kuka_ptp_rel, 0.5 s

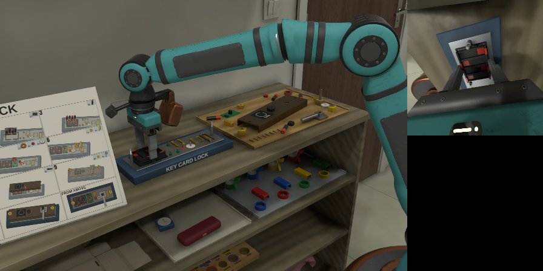R joints -24 20 83 0 77 132, 785 325 55, 0 0 -100, 95 -31 0, 58. Base. Camera 32 1051 592, 54 -72 -43, -81 -59 -4

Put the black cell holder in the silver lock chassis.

PTP_REL {A1 0.07, A2 0.06, A3 0.19, A4 0.00, A5 -0.24, A6 -0.06}
GRIP(46.9)
